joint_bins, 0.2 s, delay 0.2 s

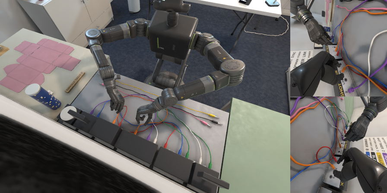R joints 110 44 -96 94 82 -36 -41, 671 -126 80, 67 -8 -74, 12 99 0, 12, tips 15 28 124, 15 66 125, 6 44 73, -10 41 63, -21 39 59. L joints 123 30 -116 90 87 -22 -33, 676 52 75, 67 4 -74, -7 100 0, 11, tips 15 -28 124, 15 -66 125, 6 -43 72, -10 -41 64, -21 -39 59. Torso joints 135. Base. Camera 872 182 789, -44 -22 -87, -40 91 -3

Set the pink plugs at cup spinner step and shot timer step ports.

129 135 131 147 97 105 174 30 128 128 128 128 128 128 128 128 128 128 128 129 128 128 128 131 144 133 151 94 103 170 30 128 128 128 128 128 128 128 128 128 128 129 129 128 128 128 128 128 128 128
